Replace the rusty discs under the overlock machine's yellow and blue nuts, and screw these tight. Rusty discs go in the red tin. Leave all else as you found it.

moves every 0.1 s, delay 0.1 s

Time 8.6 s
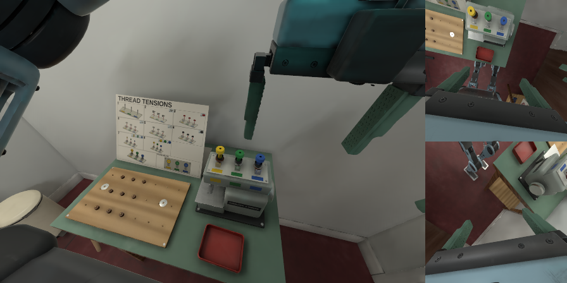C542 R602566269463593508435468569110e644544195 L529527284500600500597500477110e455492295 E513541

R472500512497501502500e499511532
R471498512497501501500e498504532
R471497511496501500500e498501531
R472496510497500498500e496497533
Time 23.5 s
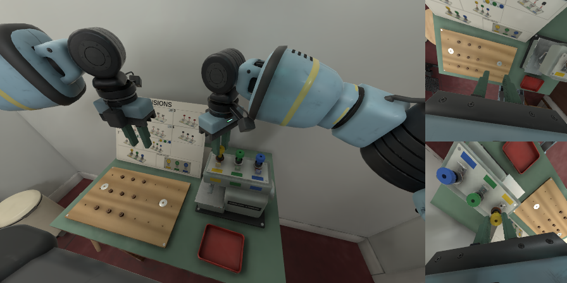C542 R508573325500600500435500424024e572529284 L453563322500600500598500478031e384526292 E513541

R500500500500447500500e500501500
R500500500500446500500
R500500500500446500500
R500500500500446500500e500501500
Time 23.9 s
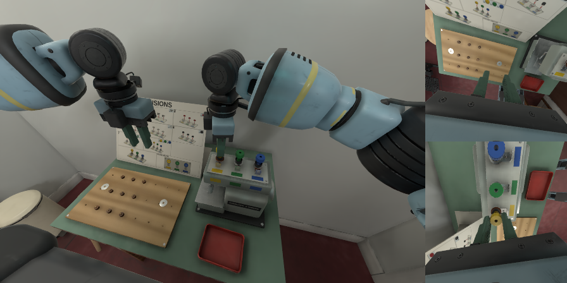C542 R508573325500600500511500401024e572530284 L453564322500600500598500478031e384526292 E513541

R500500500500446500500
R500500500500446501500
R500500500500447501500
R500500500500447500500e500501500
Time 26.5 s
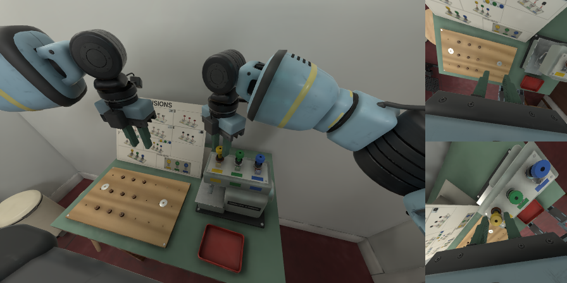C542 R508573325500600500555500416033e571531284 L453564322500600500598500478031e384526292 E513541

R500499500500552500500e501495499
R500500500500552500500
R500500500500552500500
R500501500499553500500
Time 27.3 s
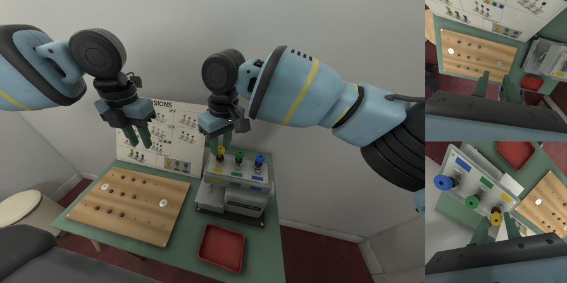C542 R508573325500600500415500448033e572528284 L453564322500600500598500478031e384526292 E513541

R500500500500552500500e499495500
R500500500500552500500
R500500500500553500500
R500500500500553500500e500496500
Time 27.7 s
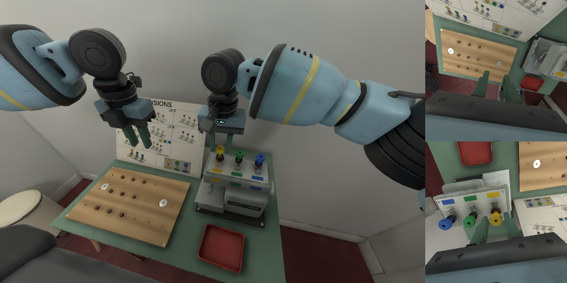C542 R508573325500600501403500525033e572527283 L453563322500600500598500478031e384526292 E513541

R500500500500552500500
R500500500500552500500e500494498
R500500500500552500500
R500499500500549500500
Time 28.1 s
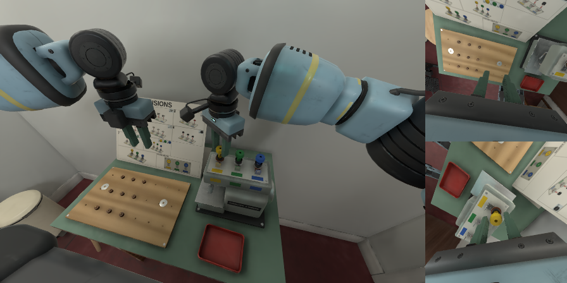C542 R508573325501600500451500587033e572525283 L453564322500600500598500478031e384526292 E513541

R500500500500530500500
R500501500500510500500
R500500500
hold
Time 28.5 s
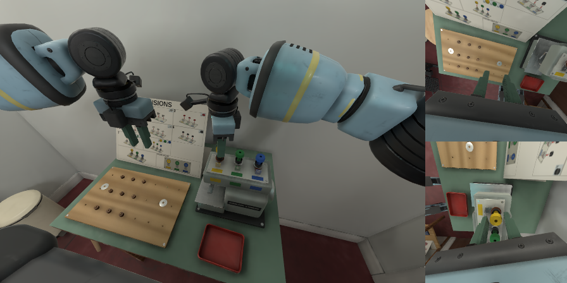C542 R508573325501600500495500600033e571524283 L453563322500600500598500478031e384526292 E513541

R500500500500500500500
hold
hold
R500500500500500500485
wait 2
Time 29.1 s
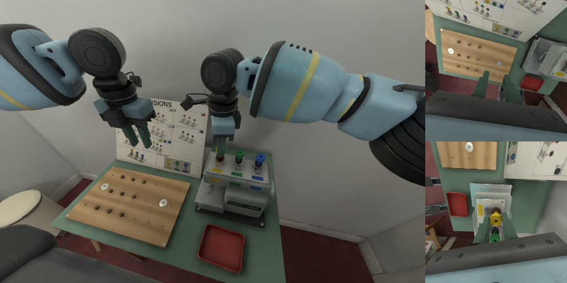C542 R508573325501600500495500600025e571524283 L453563322500600500598500478031e384526292 E513541

hold
R500500500500488500500
R500500500500466500500e500500500
R500500500500451500500
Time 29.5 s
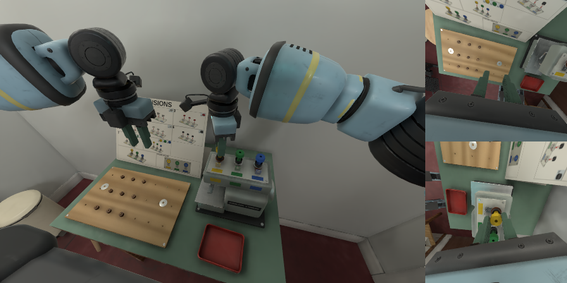C542 R508573325501600500481500598024e571525283 L453563322500600500598500478031e384526292 E513541

R500500500500447500500
R500500500500447500500
R500500500500447500500e500502501
R500500500500446500500
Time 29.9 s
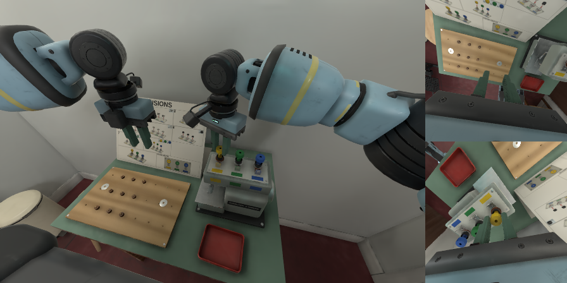C542 R508573325501600500422500562024e572527284 L453564322500600500598500478031e384526292 E513541

R500500500500446500500
R500500500500446500500e501502500
R500500500500447500500
R500500501500446500500
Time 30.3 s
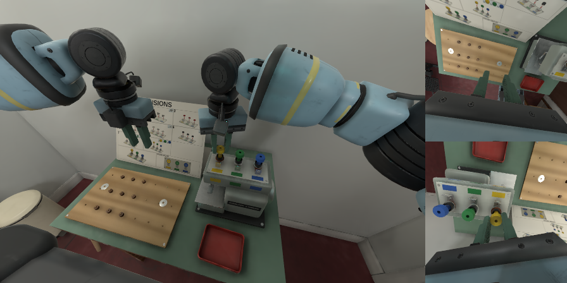C542 R508573325500600501403500475024e572528284 L453563322500600500598500478031e384526292 E513541

R500500501500446500500
R500500500500447500500e500500500
R500500500500447500500
R500500500500446500500
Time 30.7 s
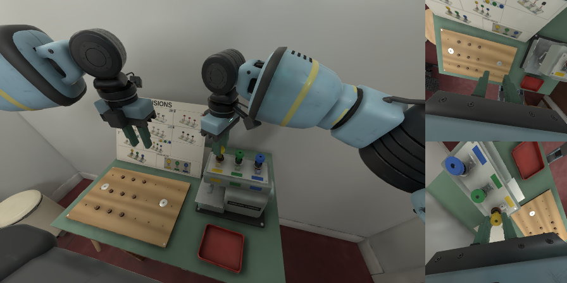C542 R508573325500600500451500413024e572530284 L453564322500600500598500478031e384526292 E513541

R500500500500446500500
R500500500500446500500e500500500
R500500500500446500500
R500500500500447500500
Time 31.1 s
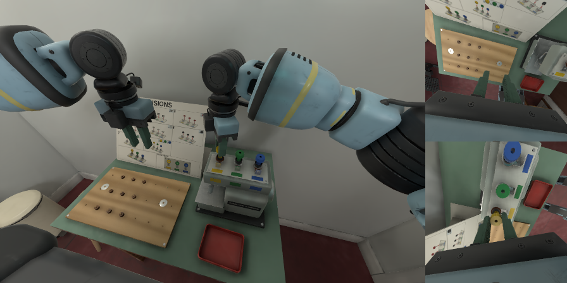C542 R508573325500600500531500405024e572530284 L453564322500600500598500478031e384526292 E513541

R500500500500447500500
R500499500500446500500e500502500
R500499500500446500500
R500499500500446500500e500501500
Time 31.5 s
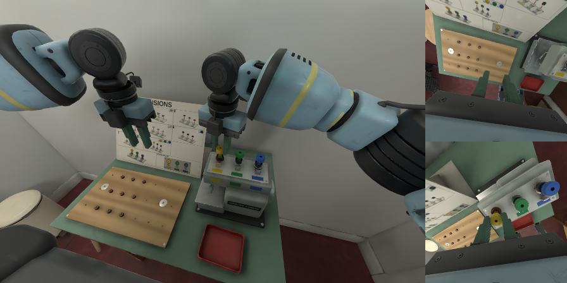C542 R508572325500600500591500458024e571531284 L453563322500600500598500478031e384526292 E513541

R500499500500446500500
R500499500500446500500e499498500
R500499500500447500500
R500499500500459500500
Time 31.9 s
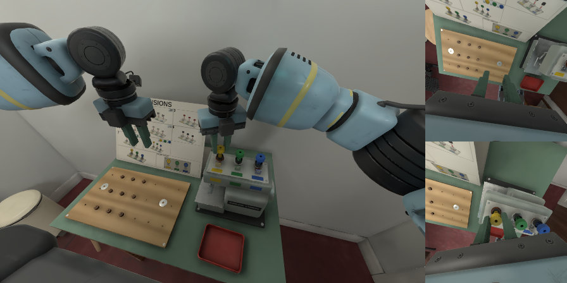C542 R508572325501600500596500528024e571532284 L453563322500600500598500478031e384526292 E513541

R500499500500480500500
hold
hold
hold
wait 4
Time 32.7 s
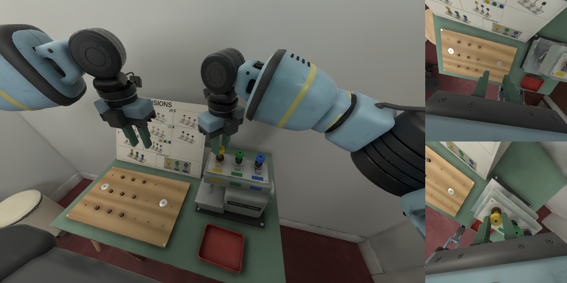C542 R508573325501600500579499561024e571532284 L453563322500600500598500478031e384526292 E513541

hold
R500499500500507500510
R500499500500516500509
R500499500500531500500
R500500500500545500500e502498499
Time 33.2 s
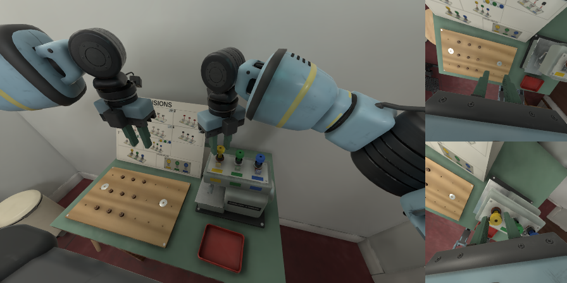C542 R508572325501600500589500546033e571532284 L453563322500600500598500478031e384526292 E513541

R500500500500551500500
R500500500500552500500e502498499
R500500500500553500500
R500500500500553500500e501496499
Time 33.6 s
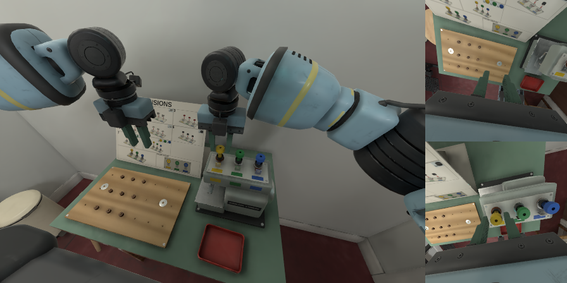C542 R508572325500600500596500471033e571531284 L453563322500600500598500478031e384526292 E513541

R500500500500552500500
R500500500500552500500
R500501500499552500500e500499500
R500499500500552500500
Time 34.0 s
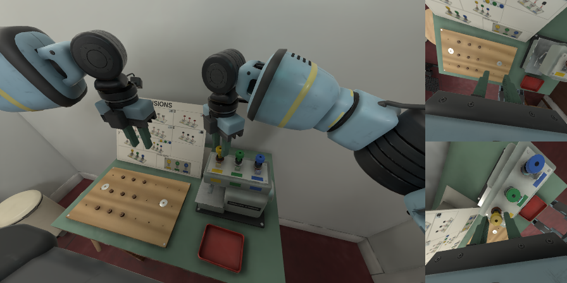C542 R508573325500600500546500411033e571531284 L453564322500600500598500478031e384526292 E513541

R500499500500553500500
R500499500500552500500e501497499
R500501500500552500500
R500500500500553500500e501496499
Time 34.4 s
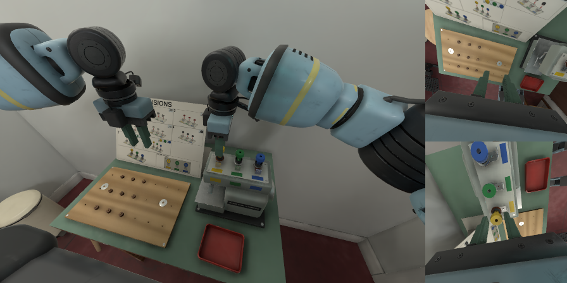C542 R508572325500600500468501405033e571530284 L453563322500600500598500478031e384526292 E513541

R500501500500553500500
R500500500500552500500
R500500499500552500500e499495500
R500500500500552500500
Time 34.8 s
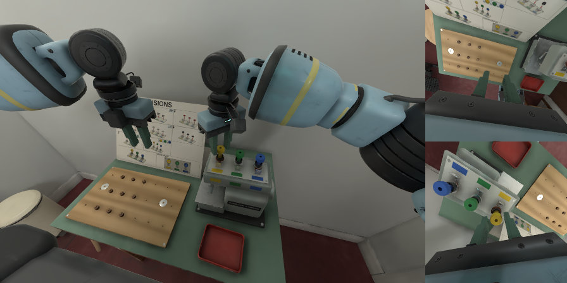C542 R508572325500600501410501457033e572529284 L453564322500600500598500478031e384526292 E513541

R500499500500552500500
R500500500500553500500e501496499
R500500500500553500500
R500500500500552500500
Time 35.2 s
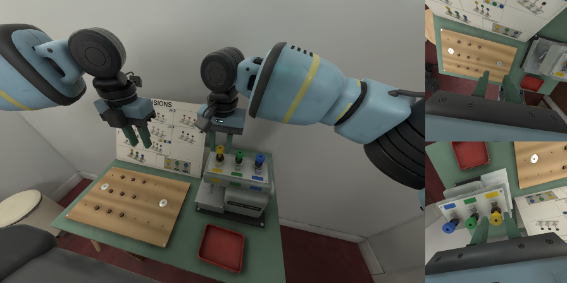C542 R508572325501600501406501535033e571527283 L453563322500600500598500478031e384526292 E513541

R499500500500552500500e500496498
R500500500500552500500
R500500500500552500500e501494498
R500500500500549500500
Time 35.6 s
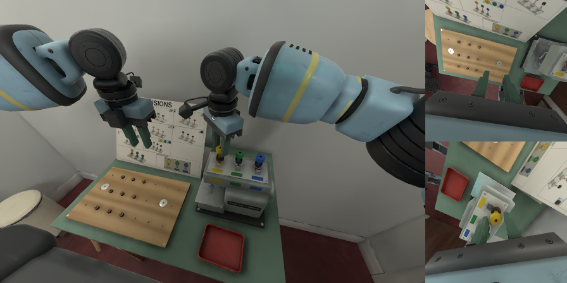C542 R508572325501600500459501591033e571525283 L453564322500600500598500478031e384526292 E513541

R500499500500530500500
R500500500500510500500
hold
R500500500500500500500
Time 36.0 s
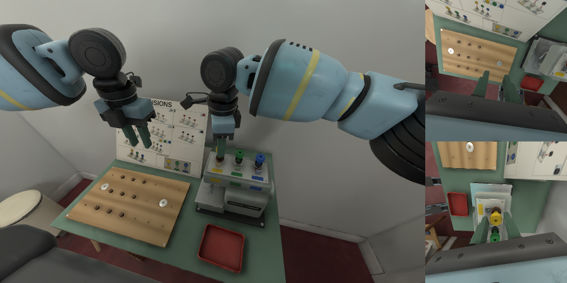C542 R508572325501600500495500600033e571524283 L453563322500600500598500478031e384526292 E513541

hold
hold
R500500500500500500485
hold
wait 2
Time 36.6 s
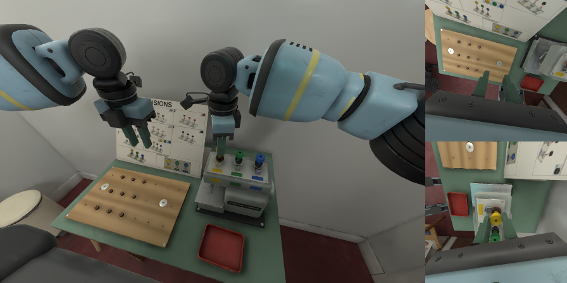C542 R508572325501600500496501600025e571524283 L453563322500600500598500478031e384526292 E513541

R500500500500488500500
R500500500500466500500
R500500500500451501500e502503500
R500501500500447501500
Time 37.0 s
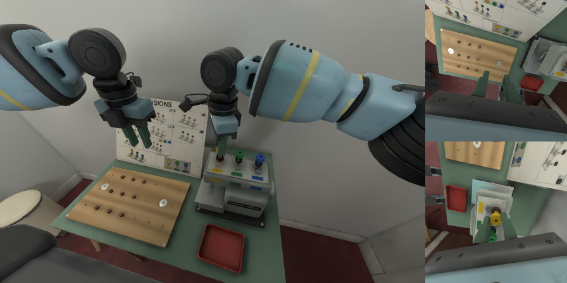C542 R508572325501600500472501596025e571525283 L453563322500600500598500478031e384526292 E513541

R500501500500446500500
R500501500500447500500e501503501
R500501500500446500500
R500501500500446500500
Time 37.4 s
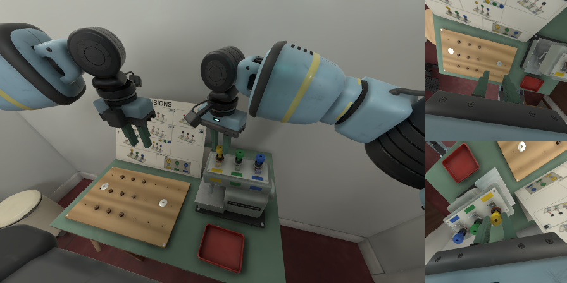C542 R508572325501600500411501546025e571526283 L453563322500600500598500478031e384526292 E513541

R500501500500446501500e501505501
R500501500500446501500
R500500500500447500500
R500500500500447500500e500500500
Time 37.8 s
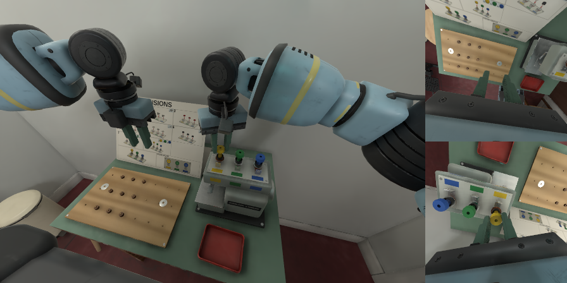C542 R508572325500600500406500466025e572528284 L453563322500600500598500478031e384526292 E513541

R500500500500446500500
R500500500500446500500
R500500500500446500500
R500500500500446500500e500501500
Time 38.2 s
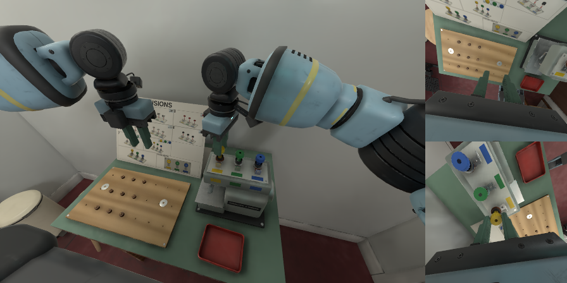C542 R508572325500600500460500408025e572530284 L453564322500600500598500478031e384526292 E513541

R500500500500447500500
R500500500500447500500
R500500500500446500500
R500500500500446500500e500500500
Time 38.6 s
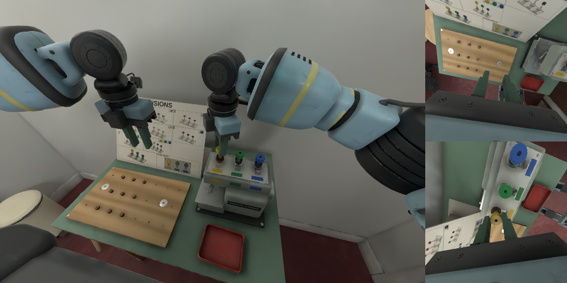C542 R508573325500600500540500408025e571531284 L453564322500600500598500478031e384526292 E513541

R500500500500446500500
R500500500499446500500
R500500500499447500500
R500500500500447500500e500499500
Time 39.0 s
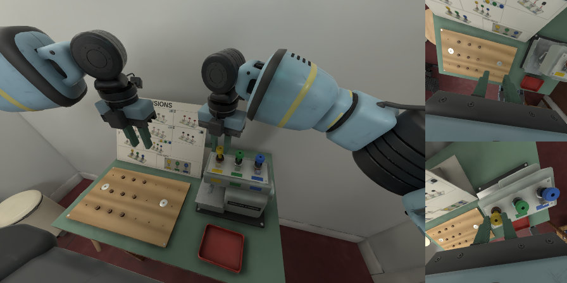C542 R508573325500600500591500458025e571532284 L453564322500600500598500478031e384526292 E513541

R500500500500446500500
R500500500500446500500
R500500500500459500500
R500500500500480500500
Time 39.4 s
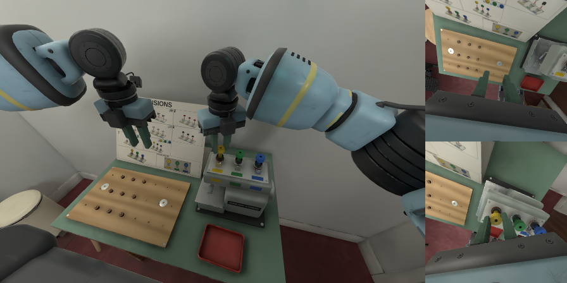C542 R508572325501600500589500546025e571532284 L453564322500600500598500478031e384526292 E513541

hold
hold
hold
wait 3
R500501500
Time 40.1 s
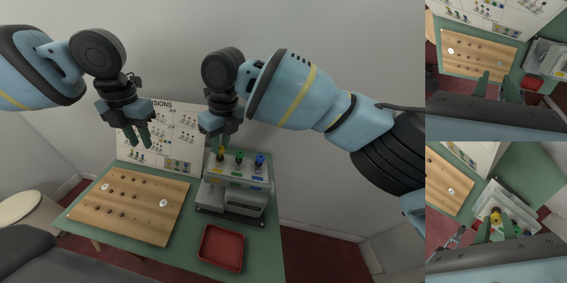C542 R508572325500600500579500561025e571533284 L453564322500600500598500478031e384526292 E513541

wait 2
R500501500500507500510
R500501500500516500509e500496500
R500501500500531500500
R501500500500545500500
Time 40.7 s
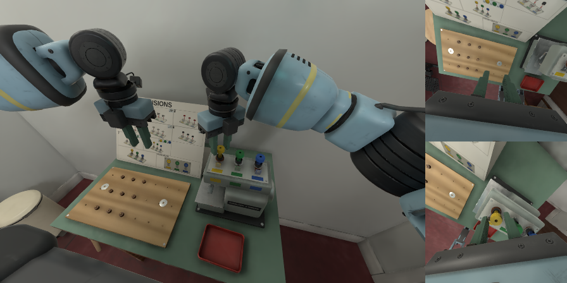C542 R508572325500600500586500551033e571532284 L453564322500600500598500478031e384526292 E513541

R500500500500551500500
R500500500500553500500e500497500
R500500500500553500500
R500500500500553500500
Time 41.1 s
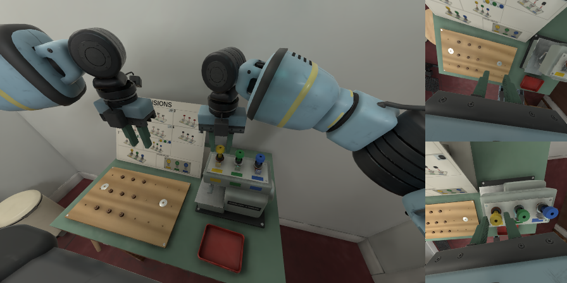C542 R508572325500600500598500480034e571531284 L453563322500600500598500478031e384526292 E513541

R500500500500552500500e499496500
R500500500499552500500
R500499500500552500500
R500501500500552500500
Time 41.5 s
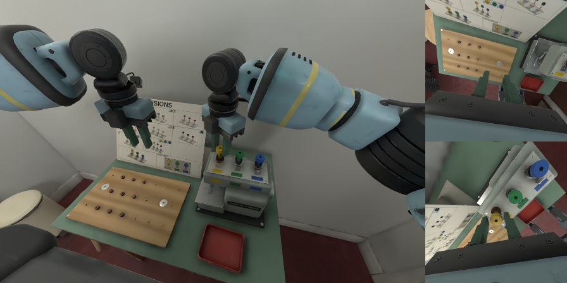C542 R508573325500600500554500416034e572531284 L453564322500600500598500478031e384526292 E513541

R500500500500552500500e500496500
R500500500499553500500
R500499500500553500500
R499499500500552500500e500495499
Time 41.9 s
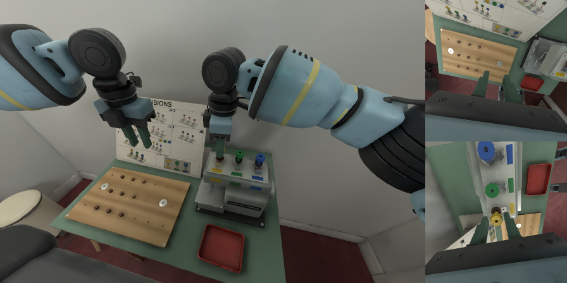C542 R508572325500600500477500403034e572530284 L453563322500600500598500478031e384526292 E513541

R500501500500552500500
R500500500500553500500
R500501500499553500500
R500500500499552500500e500494499
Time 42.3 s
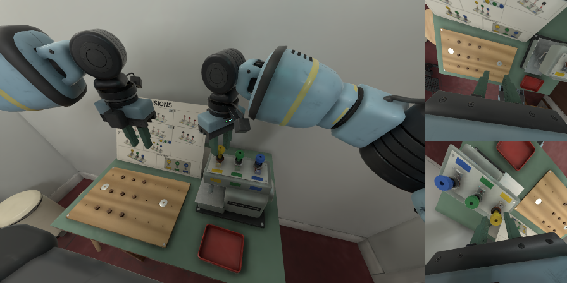C542 R508573325500600501414500449034e572529284 L453564322500600500598500478031e384526292 E513541

R500500499500552500500
R500499500500553500500
R500500500500552500500
R500500500500552500500e500496500
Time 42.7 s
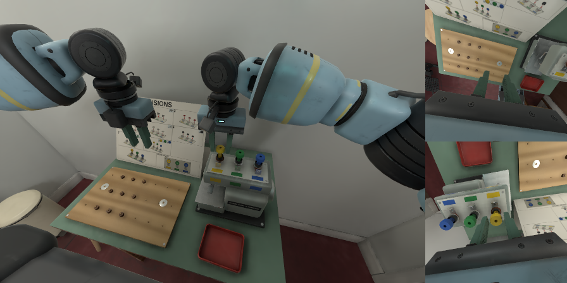C542 R508572325500600500403500526034e572527284 L453563322500600500598500478031e384526292 E513541

R500500500500552500500
R500500500500552500500
R500500500500553500500e500493498
R500500500500549500500
